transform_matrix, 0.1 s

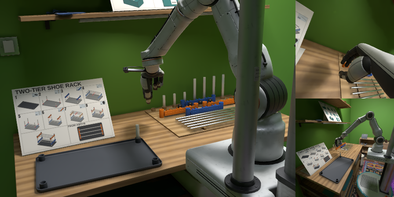R 727 72 172, 19 -8 -98, 90 -38 21, 28, tips 22 42 176, 34 92 178, 9 91 178, -14 57 94, -31 55 85. Base. Camera -597 639 602, 88 -37 -29, -40 -91 -4
matrix: 0.387 0.902 0.190 0.727 0.922 -0.378 -0.082 0.072 -0.002 0.206 -0.978 0.172; gripper: 0.028; thumb: 0.022 0.042 0.176; index: 0.034 0.092 0.178; middle: 0.009 0.091 0.178; ring: -0.014 0.057 0.094; little: -0.031 0.055 0.085
base: 0.000 0.000 0.000

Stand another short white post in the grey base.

matrix: 0.427 0.882 0.200 0.768 0.904 -0.415 -0.101 0.036 -0.006 0.224 -0.974 0.166; thumb: 0.021 0.042 0.176; index: 0.034 0.091 0.178; little: -0.030 0.055 0.085
